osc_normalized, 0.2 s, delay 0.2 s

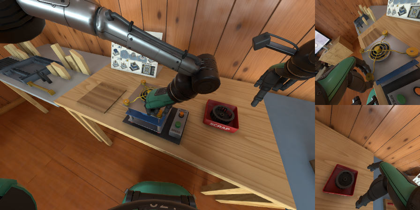R 438 -323 228, 0 0 -100, 82 -57 0, 96, tips 15 -12 123, 23 106 124, 6 106 126, -10 40 66, -22 39 60. L 382 20 167, 1 0 -100, -30 -95 0, 21, tips 15 -28 125, 24 -66 125, 6 -64 126, -10 -40 66, -22 -39 60. Base. Head 4 41. Camera 142 6 481, 65 5 -75, 7 -100 -1

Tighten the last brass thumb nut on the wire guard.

[0.000, 0.000, 0.000, 0.000, 0.000, 0.000, -1.00, 0.000, 0.000, 0.000, 0.000, 0.000, 0.000, 0.000, 0.000, 0.000, 0.000, 0.000, 0.000, 0.000, 0.000, 0.000, 0.002, 0.002, -0.003, 0.001, -0.006, -0.523, 0.90, 0.004, -0.067, -0.019, -0.006, 0.016, -0.009, 0.000, 0.035, -0.012, 0.000, 0.005, -0.016, 0.005, -0.006, -0.013, 0.000, 0.000, 0.000, 0.000, 0.000]
